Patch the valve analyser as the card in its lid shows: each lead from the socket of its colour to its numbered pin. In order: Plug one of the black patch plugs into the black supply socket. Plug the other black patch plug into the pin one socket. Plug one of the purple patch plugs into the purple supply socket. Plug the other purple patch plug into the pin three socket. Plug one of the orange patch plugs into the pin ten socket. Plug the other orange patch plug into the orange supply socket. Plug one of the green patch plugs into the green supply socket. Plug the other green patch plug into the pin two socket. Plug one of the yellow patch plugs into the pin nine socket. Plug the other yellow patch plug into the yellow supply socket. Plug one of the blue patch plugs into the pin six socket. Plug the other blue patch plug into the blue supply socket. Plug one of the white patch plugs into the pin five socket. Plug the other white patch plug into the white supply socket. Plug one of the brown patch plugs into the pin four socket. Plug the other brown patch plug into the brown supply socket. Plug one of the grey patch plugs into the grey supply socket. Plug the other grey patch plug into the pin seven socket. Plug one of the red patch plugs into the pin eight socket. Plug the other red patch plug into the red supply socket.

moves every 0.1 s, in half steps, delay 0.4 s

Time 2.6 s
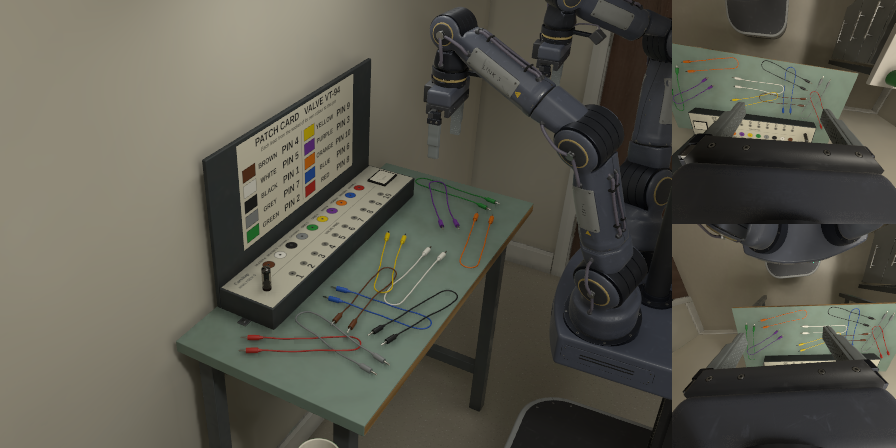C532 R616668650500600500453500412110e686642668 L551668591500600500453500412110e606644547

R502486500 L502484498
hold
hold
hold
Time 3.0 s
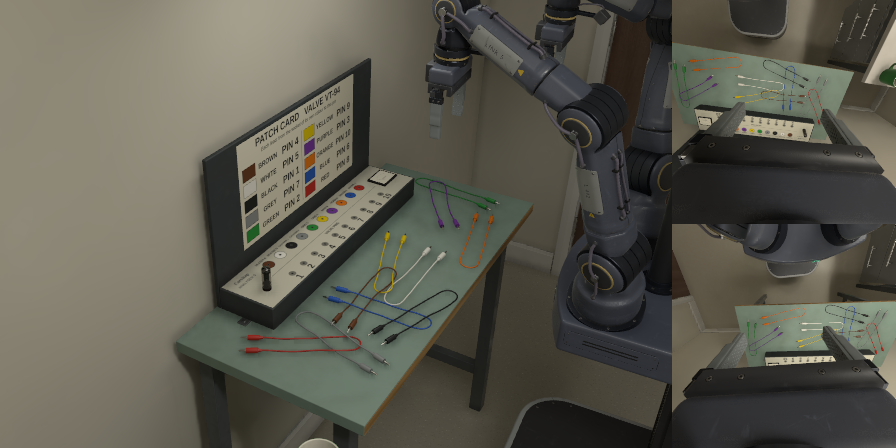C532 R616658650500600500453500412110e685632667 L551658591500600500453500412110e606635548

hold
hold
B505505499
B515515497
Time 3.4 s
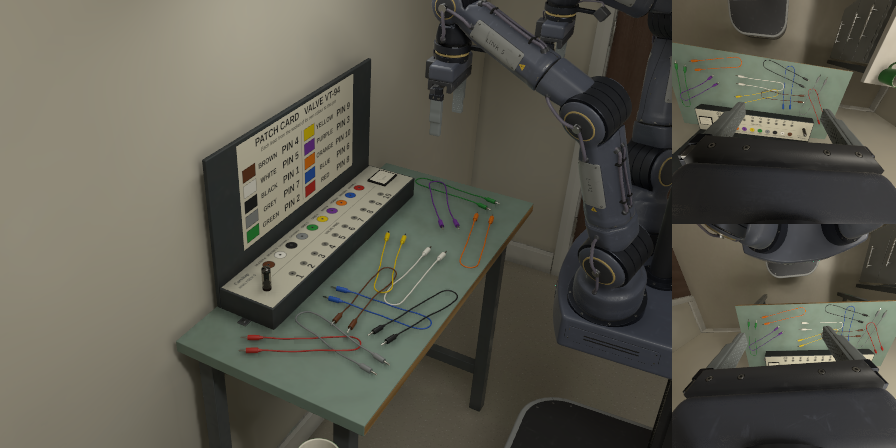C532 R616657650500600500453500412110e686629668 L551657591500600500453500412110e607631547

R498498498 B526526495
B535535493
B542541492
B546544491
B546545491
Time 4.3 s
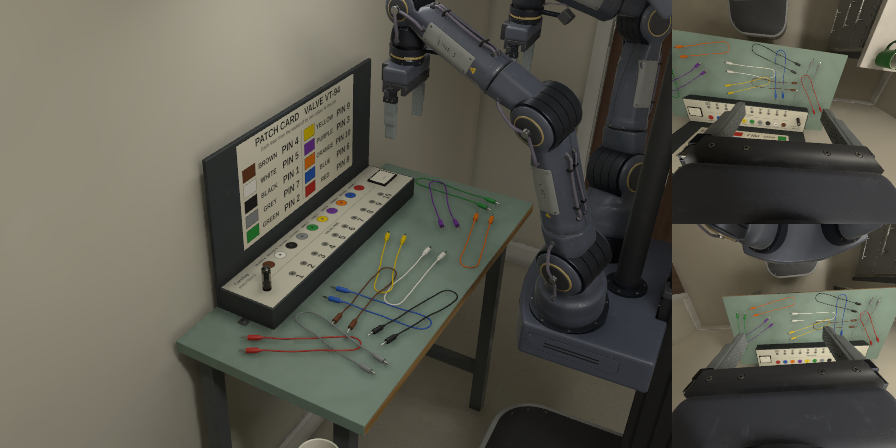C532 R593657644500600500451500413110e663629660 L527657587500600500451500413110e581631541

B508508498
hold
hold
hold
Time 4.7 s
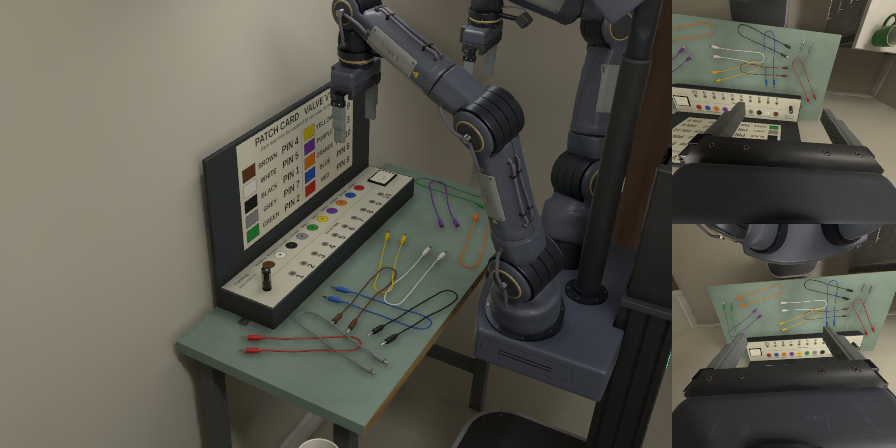C532 R573657640500600500449500414110e644629654 L505657584500600500449500414110e559631537

hold
hold
hold
hold
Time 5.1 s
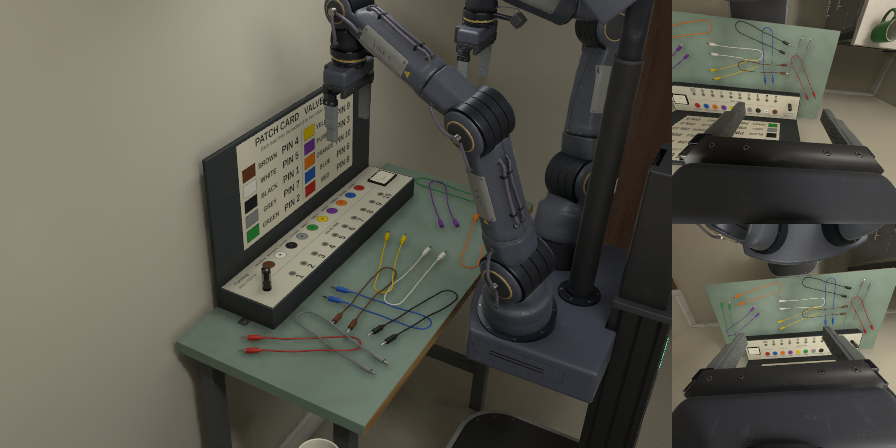C532 R571656639500600500449500414110e642629654 L504657584500600500449500414110e556631537

hold
hold
R504500513500500500490 L506516499498508498460
R507504532500498500500 L511538498495518493460
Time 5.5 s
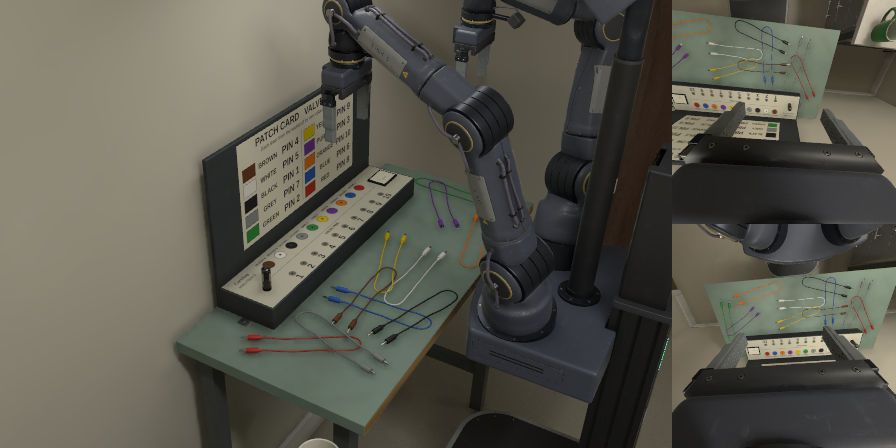C532 R570657639500600500449500414110e641629654 L503657584500600500449500414110e556631537

R510508561 L517568495490532488460
R512510581500496500500 L522592492486544485460
R513512598500496500500 L526610490483554483460
R514512604500494500500 L528612491481558482460
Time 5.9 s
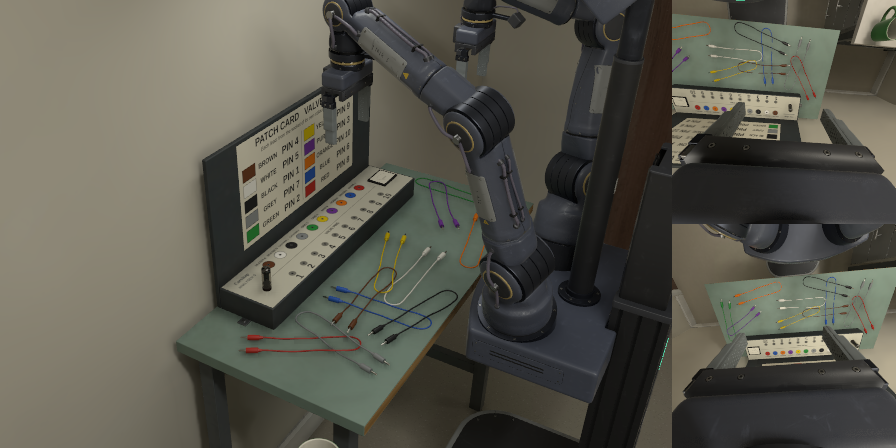C532 R571657641500600500449500414110e641629654 L503660584502600499446500416110e556631537

R514512606 L528612491478558484469
R516512606502496502500 L528610489478558488500
R516514606502494502500 L526614488475560492500
R516514604502494500500 L524612488475560494500
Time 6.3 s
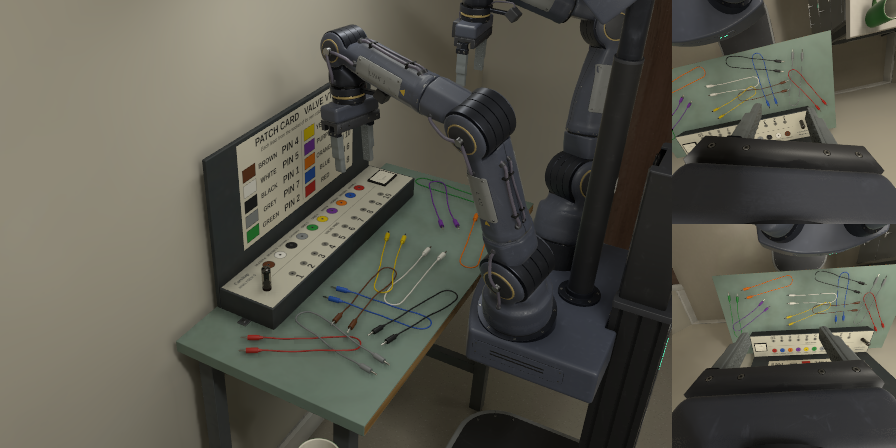C532 R573659658500600500451500413100e645630656 L507679582510599486422500438056e556631535

R513512600502496500500 L522608490474558496500
R512510593502496500500 L520610489472558497500
R508508568 L518608491473556501500
R507506544 L517610493475556504500
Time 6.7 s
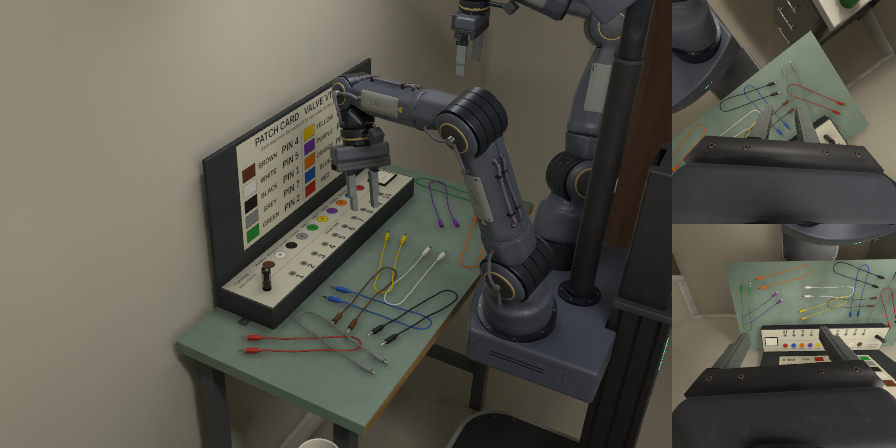C532 R575662680500600499455499411100e646630657 L512702580508594466403500475032e553632538

R505502519 L517610493477558506500
R503500505500498500500 L517610495476558510500
L515608495478558512500
R500498498 L514606498480556513500
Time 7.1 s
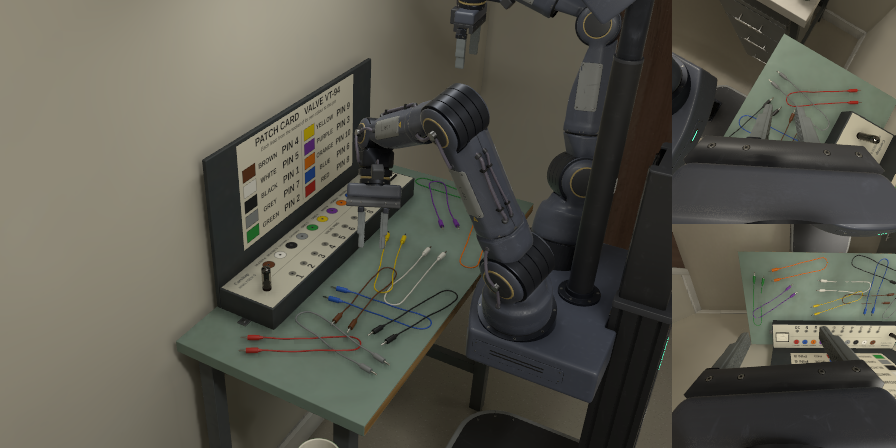C532 R577664697500600500457500410100e641630658 L516725578492585448401500516032e548634546

L513600498483550513500
L508588499488540512500
L504568499492528509500
L502550498495518507500
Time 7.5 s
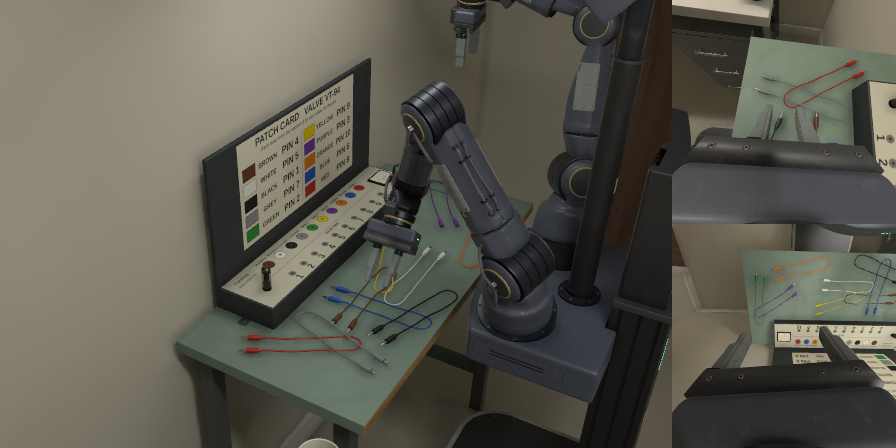C532 R577665699500600500458500409100e640630658 L519748578463574443416500554032e541640563

L500526500497510504500
hold
hold
hold
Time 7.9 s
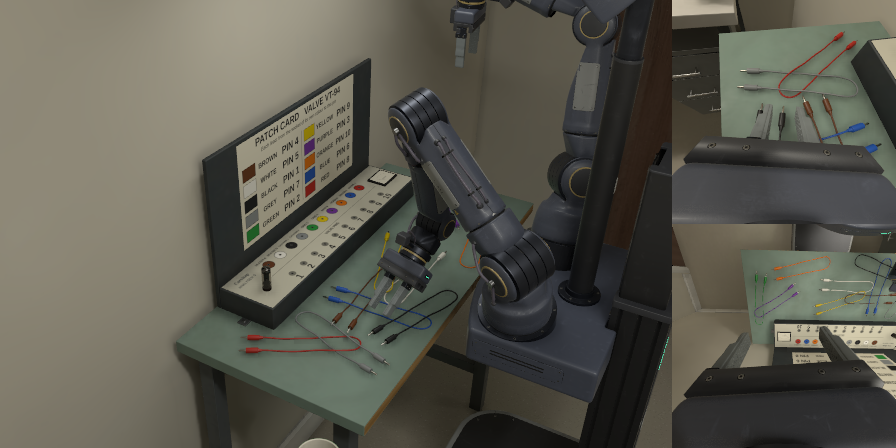C532 R577665699500600500457500409100e640630658 L520765578444565449433500574032e537652585

hold
hold
R503498496 L501498496
hold
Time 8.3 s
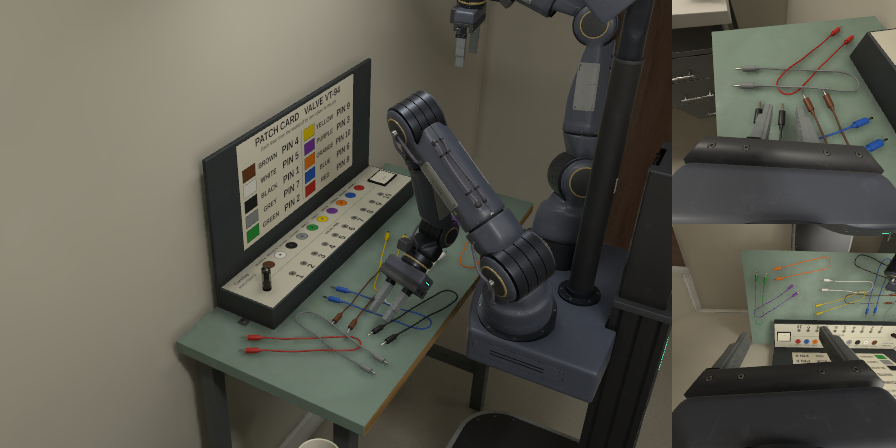C532 R577665699500600500457500409100e640630658 L520767578442564450435500576032e536655589

hold
R501498496
hold
L502500498500500500492
L502506498
L502516498
L500528498
L501536496
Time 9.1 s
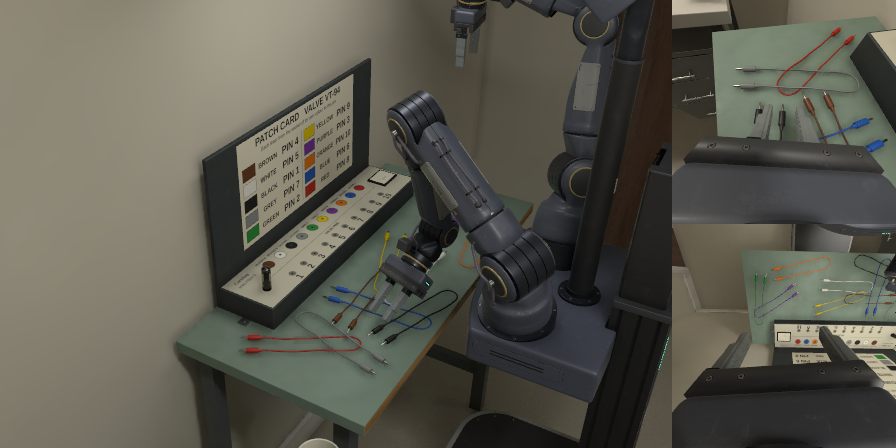C532 R577665699500600500457500410100e640630658 L520767578442564450435500576032e536655589

L501534496
L503524496
L502512498
L502504498502500500476
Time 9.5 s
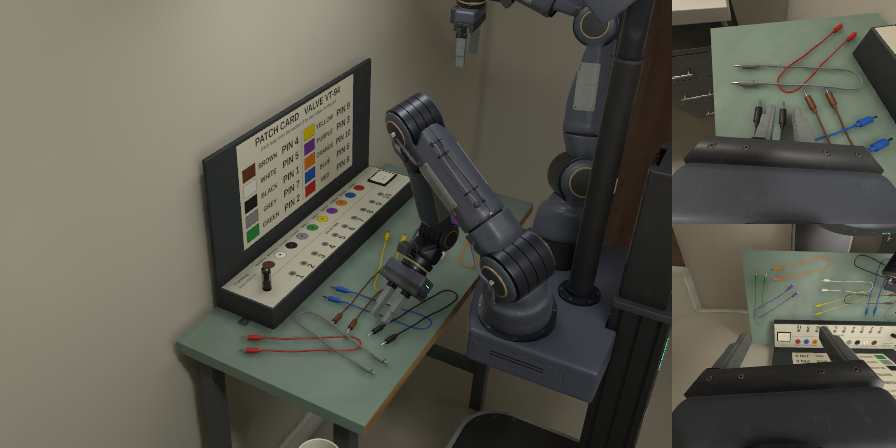C532 R577664699500600500457500409100e640630658 L521770578442564450435500576024e536658592

L500502498
L500500498
hold
hold
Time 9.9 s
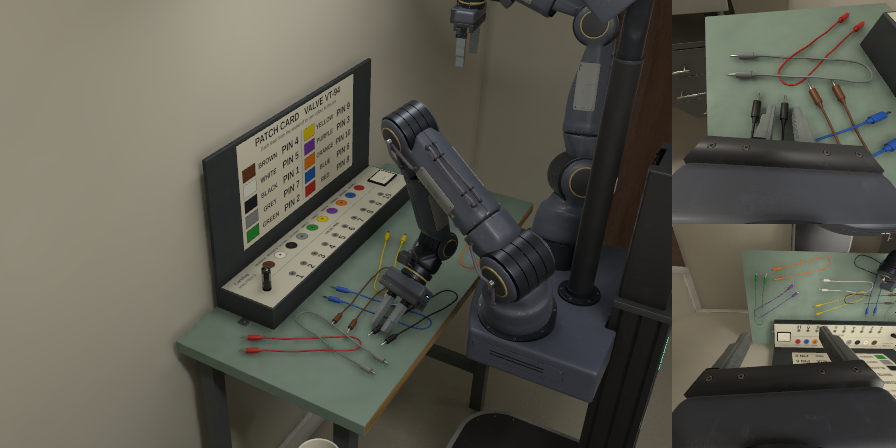C532 R577665699500600500457500410100e640630658 L521775577442564450435500576024e534663596

hold
L500496498
L500484498502496498500
L500466500505490493500
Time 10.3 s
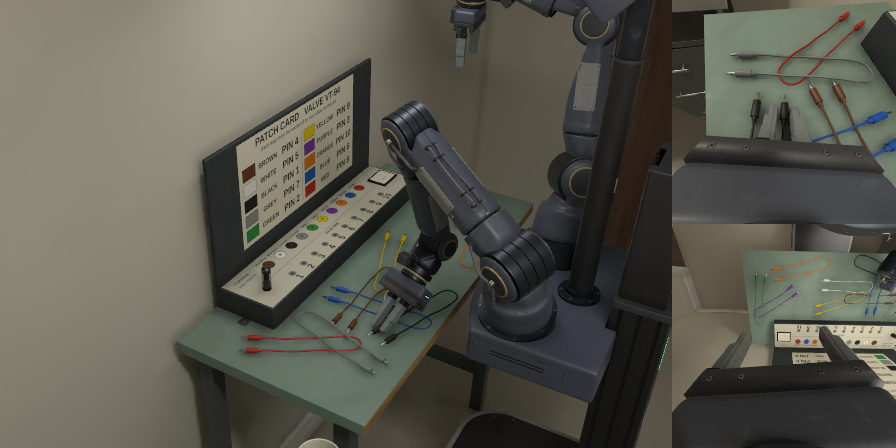C532 R577665699500600500457500410100e640630658 L521775577442565450435500576011e534663596

L494446509515480484500
L484434522524470478500
L471446540531462475500
L460466556535458476500
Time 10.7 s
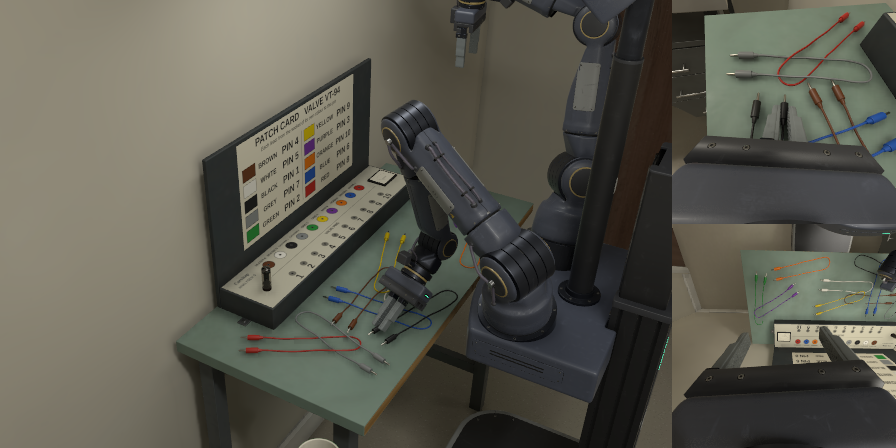C532 R577665699500600500457500410100e640630658 L521774577443565450434500575010e534661594

L454478567537456476500e472498428
L451478569540456479500
L449476568542456483500
L449474570545456486500
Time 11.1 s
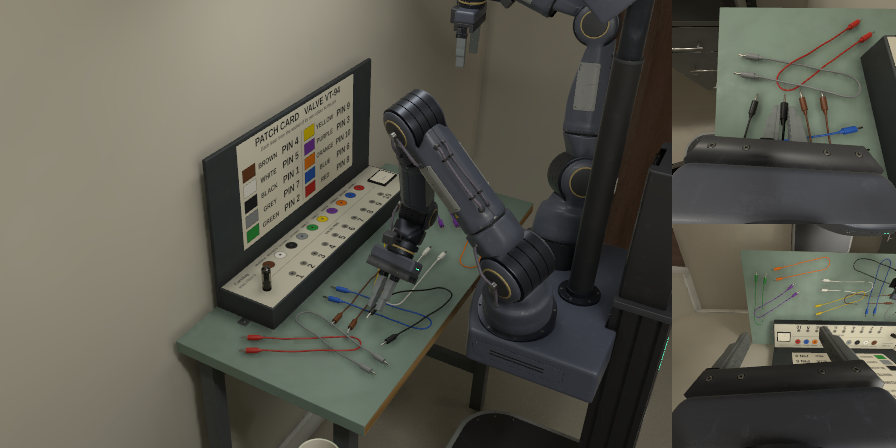C532 R578664698500600500457500409100e640630658 L518763582462579452421499561010e534648573

L449474572544456490500
L447474572546456494500
L444474574545456496500
L445472572547456500500
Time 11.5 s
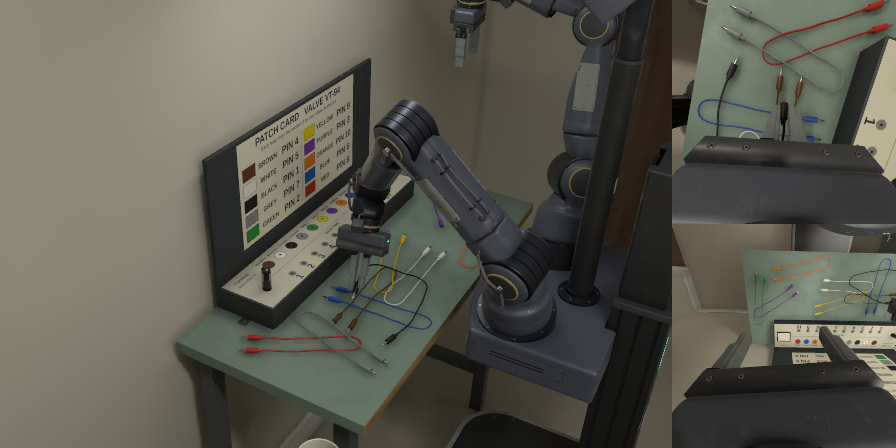C532 R577665699500600500457500410100e640630658 L507758596489594468406500533010e529648561

L443470573546456504500
L441468573545456508500
R502498498 L439468572545456510500
L439470571544456514500
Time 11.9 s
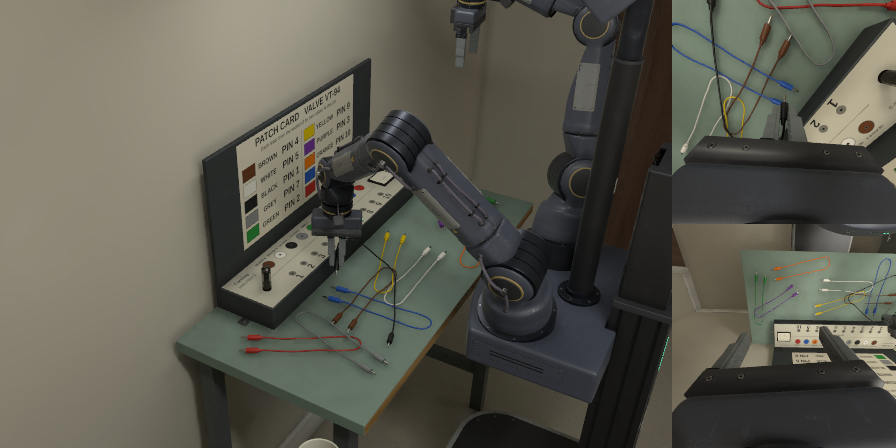C532 R577664699500600500457500409100e640630658 L496753611500600498400500502010e525650554

L437472568544456518500
L440480565541456521500
L455510549535462520500
L474540534527470519500
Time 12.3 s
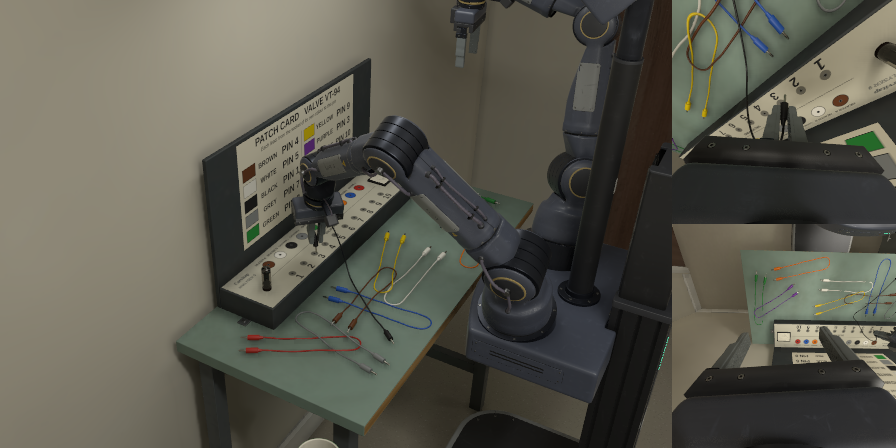C532 R577664699500600500457500410100e640630658 L484747626492596528404500471010e524651552

L489550516516482513500
L499540504
L503524496
L505512497500500500500
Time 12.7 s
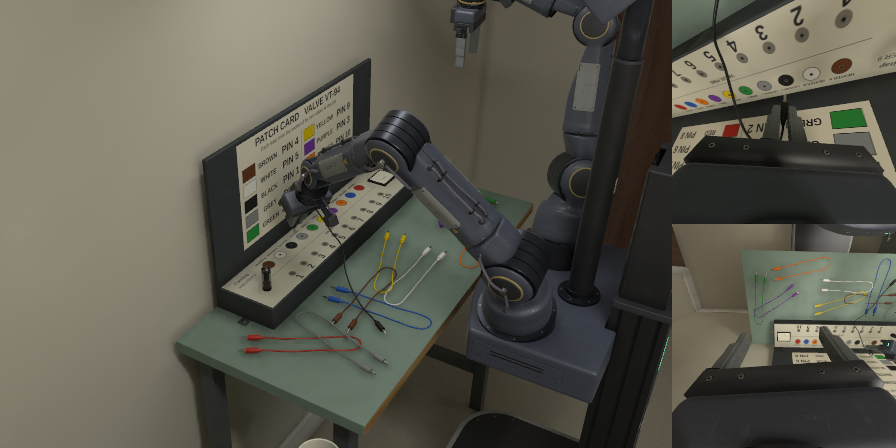C532 R577664699500600500457500410100e640630658 L471744639468582547417500444010e525650558

hold
hold
hold
hold
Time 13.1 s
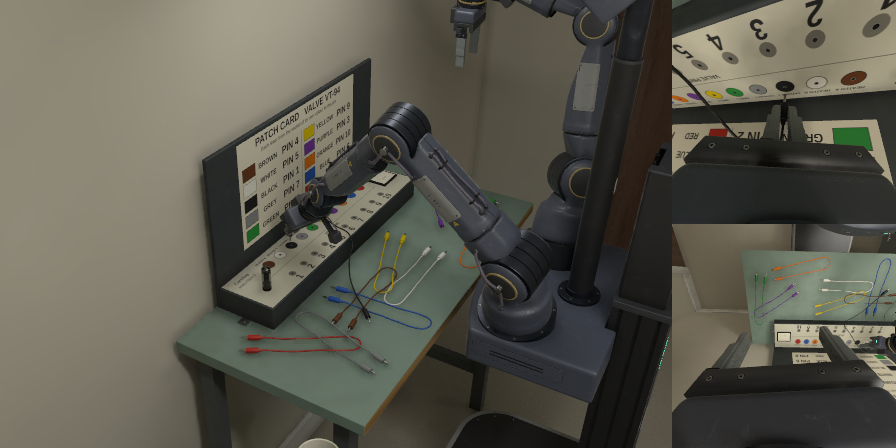C532 R577664699500600500457500410100e640630658 L470753641460577550422500438010e527652567

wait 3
L502508498
L505516497498498500500
L505524497
L502524498
L502526498
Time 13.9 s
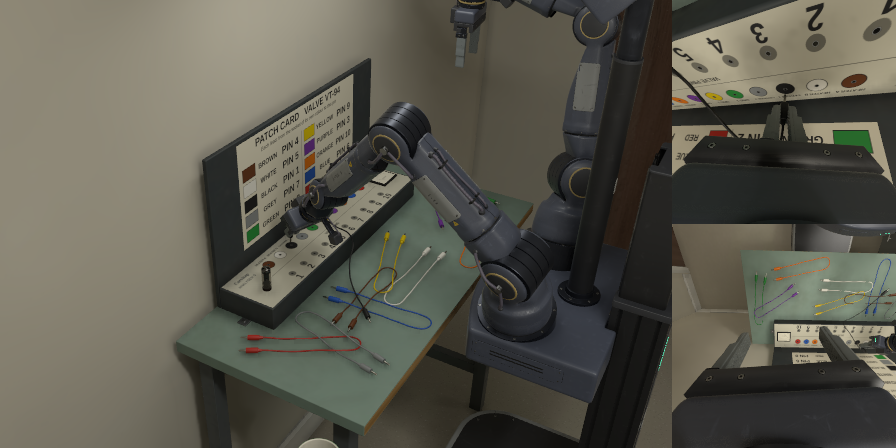C532 R577664699500600500457500410100e640630658 L470753641460577550422500438010e527652568

L503528496
L503528496
L503530496
L503530496
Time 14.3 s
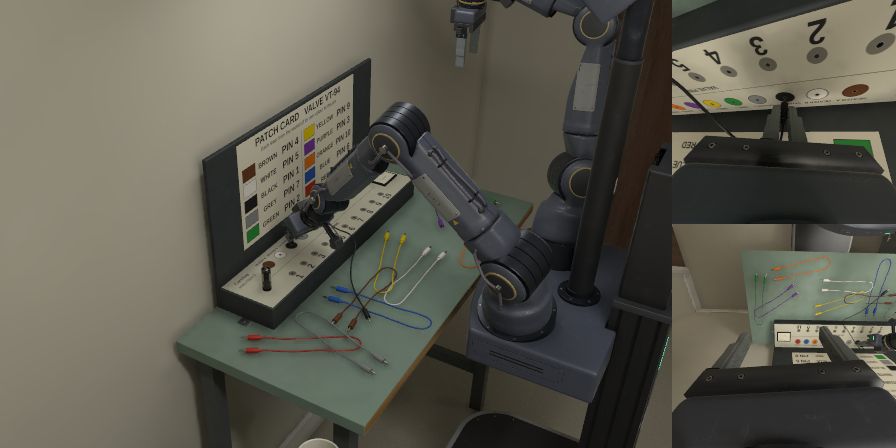C532 R577664699500600500457500410100e640630658 L470757641460577549422500437010e527653571

L503526496
L503514496
L502502498
L502500498
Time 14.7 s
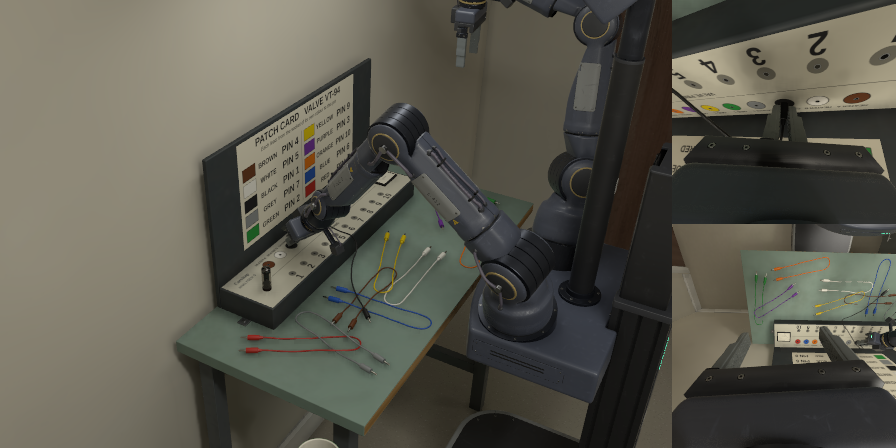C532 R578664698500600500457500409100e640630658 L470759641458576551422500437010e526654573

hold
hold
L502500498498502498514
hold
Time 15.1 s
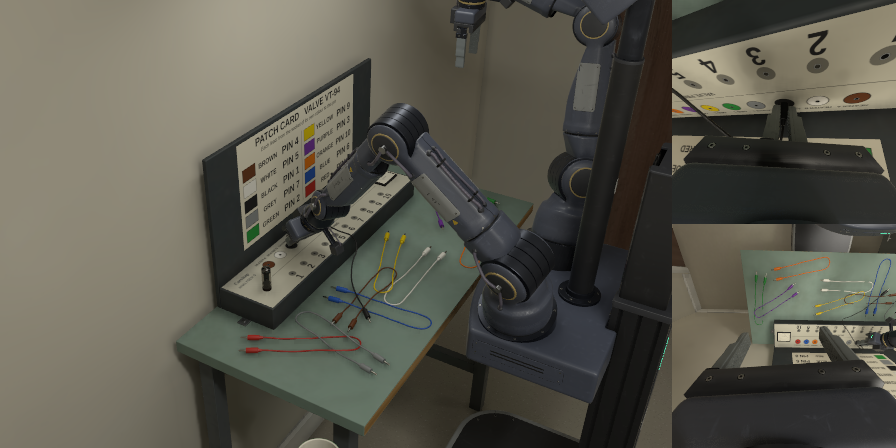C532 R577665699500600500457500410100e640630658 L470759641459576550422500437010e526654572

hold
hold
L502498498
hold
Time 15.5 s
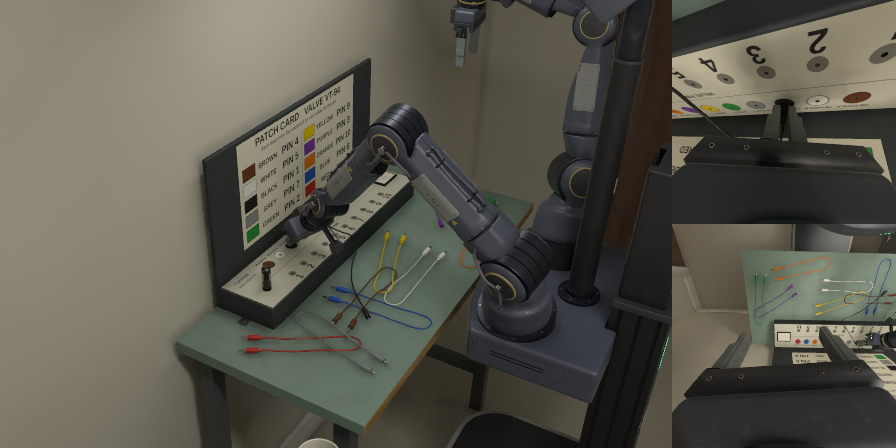C532 R577664699500600500457500410100e640630658 L470759641460577550422500437010e526654572

L505490495
L510480488
L518460477
L526442466498500500500
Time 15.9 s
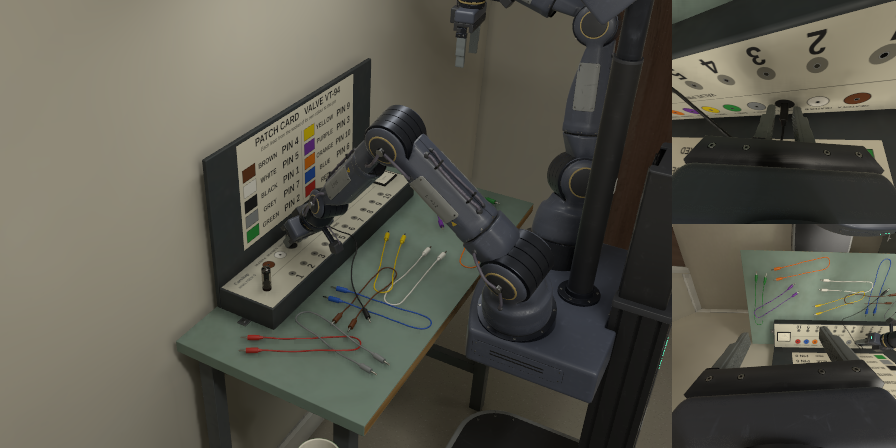C532 R577664699500600500457500410100e640630658 L470759641461578549422500438024e525655571

L534432459493502495508
L540428454486504489500
L544428447475506481500
L549428442462510473500
